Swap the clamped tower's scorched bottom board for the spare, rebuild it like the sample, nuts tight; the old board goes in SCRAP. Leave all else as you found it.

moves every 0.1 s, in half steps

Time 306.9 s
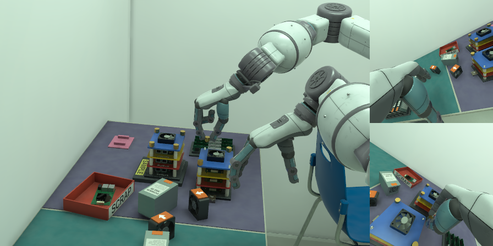C521 R524637583495600501401495512002t521542653i524573655m509555579e630562665 L554630500500600500599500515119t522514652i530370654m506370654e600586391

R489516480
R496514493
R501508498
hold
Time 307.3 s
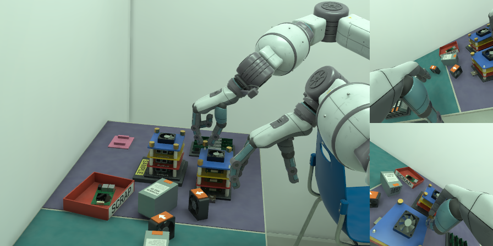C521 R523640581495600501401495512002t521542653i524573655m509555579e627561663 L554630500500600500599500515119t522514652i530370654m506370654e600586391

hold
hold
R499502502
R501504502
R502506501
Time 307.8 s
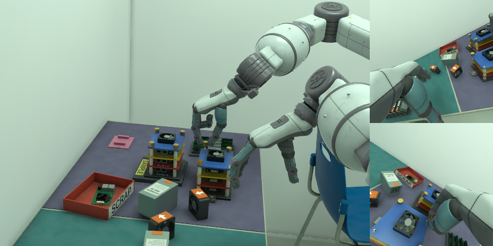C521 R523640581495600501401495512002t521542653i524573655m509555579e627561663 L554630500500600500599500515119t522514652i530370654m506370654e600586391

R500508500
R500508500
R500508500
R500506500
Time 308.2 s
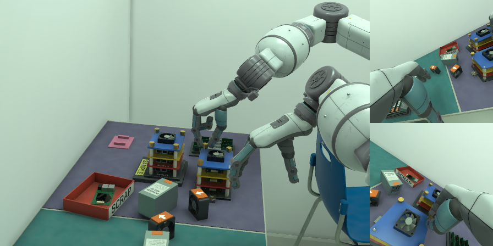C521 R523642581495600500401495512002t521542653i524573655m509555579e627562663 L554630500500600500599500515119t522514652i530370654m506370654e600586391

R500504500e501506502
Re501508502
hold
hold
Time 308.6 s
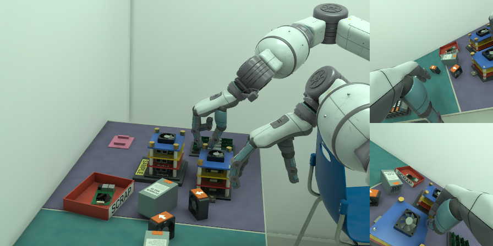C521 R523642581495600500401495511002t521542653i524574655m509555579e627563663 L554630500500600500599500515119t522514652i530370654m506370654e600586391

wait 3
R502502501
hold
hold
Rt501504499i501495499
R500502500500498500500t500501500i500498500
Rt500499500i500500499
R501500504500500500500i500501500
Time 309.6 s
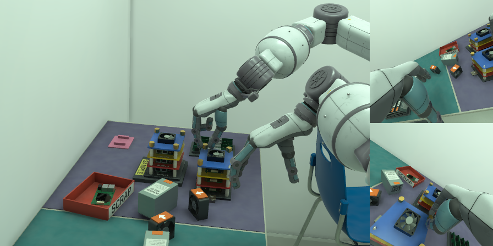C521 R523642581495600501401495511003t521542653i524574655m509555579e627563664 L554630500500600500599500515119t522514652i530370654m506370654e600586391

R500500513t500499500
R498500522t500499500i500501500
R491500522t500498500i500501500
R487500515t500498500i500502500m500499506
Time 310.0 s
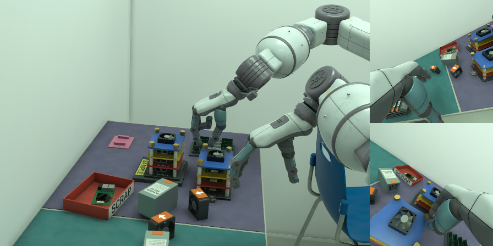C521 R522642584495600500401495511005t521540653i524576655m509555579e629564665 L554630500500600500599500515119t522514652i530370654m506370654e600586391

R488500492m500499505
R493500469t500499500m500499509
R486498456
R483498457m499500506
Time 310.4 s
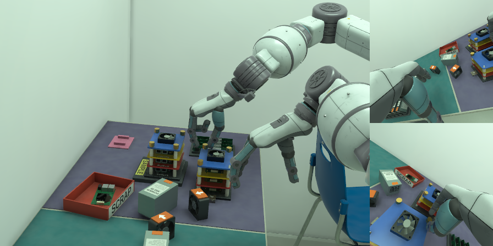C521 R520643580495600500401495511012t517533654i524578655m509554588e625562662 L554630500500600500599500515119t522514652i530370654m506370654e600586391

R515498469t505506499
R550500488t504508499m500500502
R542500514t501503500m500500502
R514500536t500501500
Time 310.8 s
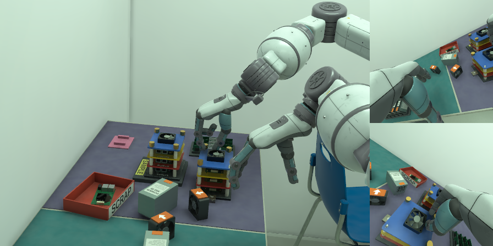C521 R526642577494600501401494511006t522539653i524578655m509554591e626562663 L554630499500600500599500515119t522514652i530370654m506370654e600586390

R506500542t499499500i499500500
R510504545
R490504533501502498500i499491498e510512507
R462502516i501491498e480500490
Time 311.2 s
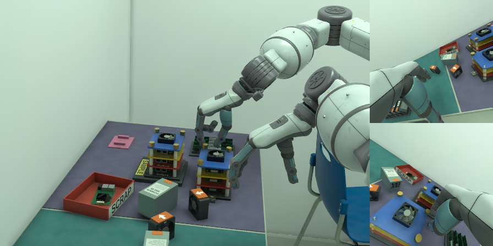C521 R526642585494600500401494511007t522538653i523579655m508554592e632565666 L554630500500600500599500515119t522514652i530370654m506370654e600586391

R462500489i500498499e466484480
R479500467i500501500e465484477
R483500457
R485498458
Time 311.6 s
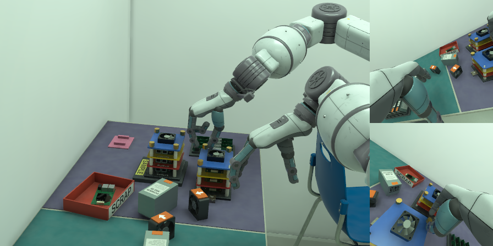C521 R520643580495600501401495511013t517532654i524577655m508554592e625562662 L554630500500600500599500515119t522514652i530370654m506370654e600586391

R517498472t505507499
R551500490t503508499
R542500514t501503499
R513500533t499500500
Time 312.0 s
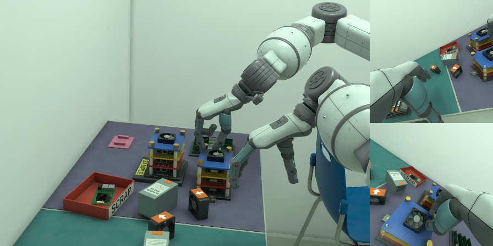C521 R526642577494600501401494511006t522540653i524578655m508554592e626562663 L554630499500600500599500515119t522514652i530370654m506370654e600586390

R506502542t499499500
R511504547
R490502534i500491498
R462498516i500491498
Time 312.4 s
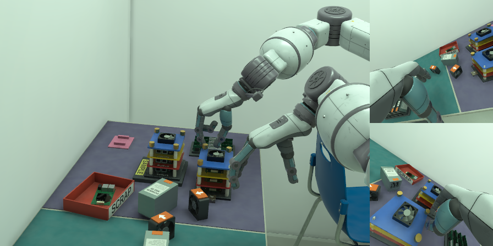C521 R526643585494600500401494511007t521539653i523579655m508554592e632565666 L554630500500600500599500515119t522514652i530370654m506370654e600586391

R462500487i500498500
R479502465i500501500
R483500457
R485498460i500501500e462490474
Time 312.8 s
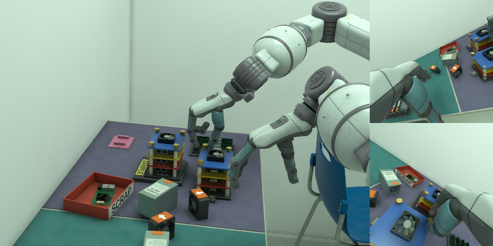C521 R520643580495600501401495511013t517532654i524577654m508554592e624561661 L554630500500600500599500515119t522514652i530370654m506370654e600586391

R517498472t505507499
R551500490t504508499
R542500514t501503500
R513500533t499500500
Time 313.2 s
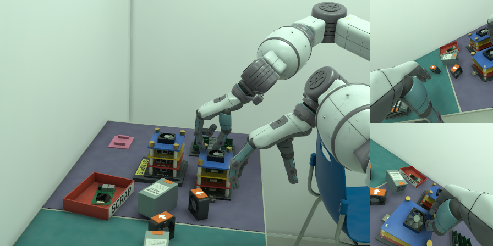C521 R526643576495600501401495511006t522539653i524577655m508554592e626562663 L553630499500600500599500515119t522514652i530370654m506370654e600586390

R506502542t499499500
R515504546
R518502530i499491499
Ri500490498
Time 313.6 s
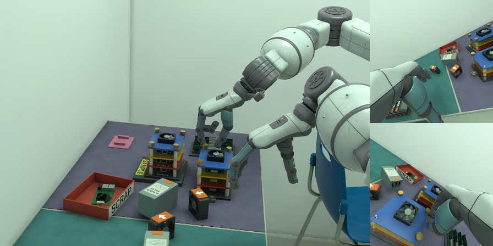C521 R527643584495600501401495511009t522539653i523582655m508554592e633565667 L553630500500600500599500515119t522514652i530370654m506370654e600586391

Ri500497499
Ri500501500
hold
hold
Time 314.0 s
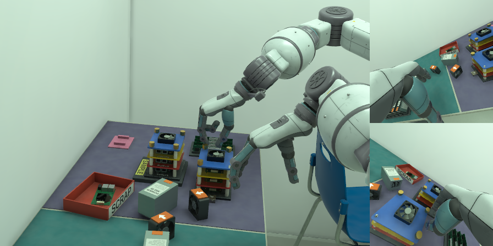C521 R528643584495600501401495511006t522539653i524576654m508554592e633565667 L554630499500600500599500515119t522514652i530370654m506370654e600586391

hold
R499500502
hold
hold
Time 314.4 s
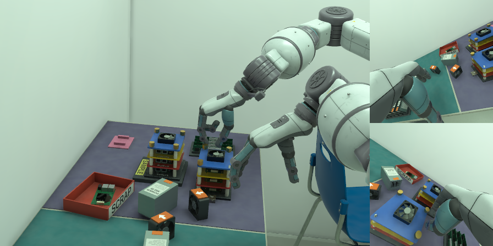C521 R528643585495600501401495511007t522539653i524577655m508554592e633565667 L554630500500600500599500515119t522514652i530370654m506370654e600586391

R500500500
hold
R485500502
R459500504
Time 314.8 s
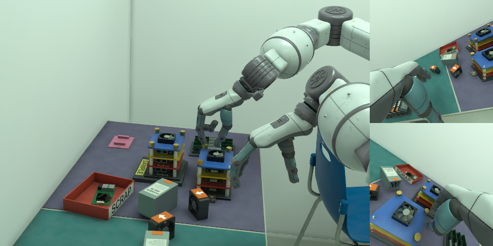C521 R526642585495600501401495511007t522539653i524577655m508554592e632565667 L554630500500600500599500515119t522514652i530370654m506370654e600586391

R453500496
R471500477
R484498462
R482498455e460488473
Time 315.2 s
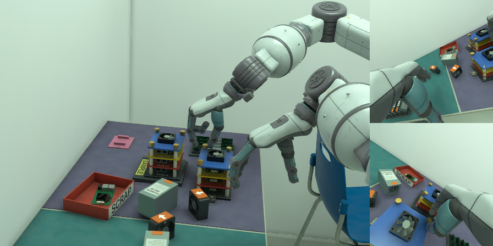C521 R520643580495600501401495511013t516532654i524577655m508554592e625561662 L554630500500600500599500515119t522514652i530370654m506370654e600586391

R499498460
R538500478t506510499
R549500502
R527500527t500501500
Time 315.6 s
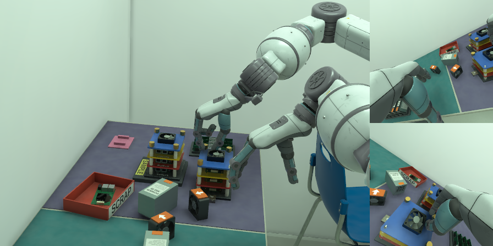C521 R526643577495600501401494511006t523540653i524578655m508554592e625562662 L554630499500600500599500515119t522514652i530370654m506370654e600586390

R508500538
R512502543
R504502537i499493499
R474502526i500491498
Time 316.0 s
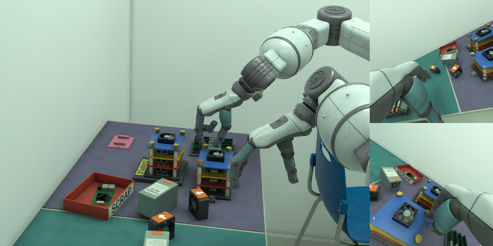C521 R526643585495600501401494511007t522539653i523579655m508554592e632565666 L554630500500600500599500515119t522514652i530370654m506370654e600586391

R458500502
R472500475i500499500
R483500459i500501500
R482500457t501500500e457488470
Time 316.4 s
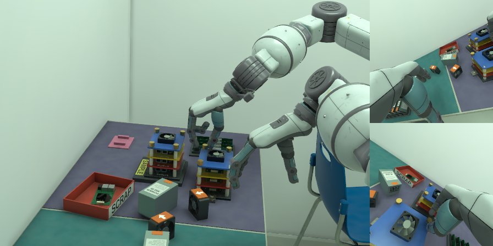C521 R520643580495600501401495511013t516532654i524577655m508554592e625561662 L554630500500600500599500515119t522514652i530370654m506370654e600586391

R498498464t506505499i500501500
R537500480t506509499
R549500502t502505499
R526500526t500501500
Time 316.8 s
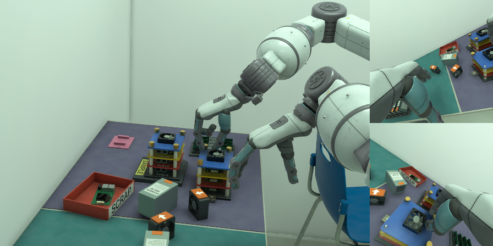C521 R526642577494600501401494511006t523539653i524578655m508554592e625562662 L554630499500600500599500515119t522514652i530370654m506370654e600586390

R508500538t499499500
R512502543
R503504538t499499500i499493499
R474502526i500491498
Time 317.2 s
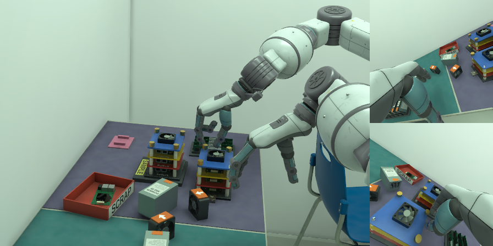C521 R526643584495600501401495511008t522538653i523580655m508554592e632565666 L553630500500600500599500515119t522514652i530370654m506370654e600586391

R458498502
R470500474i500499500
R483502459i500501500
R482500457e460488473
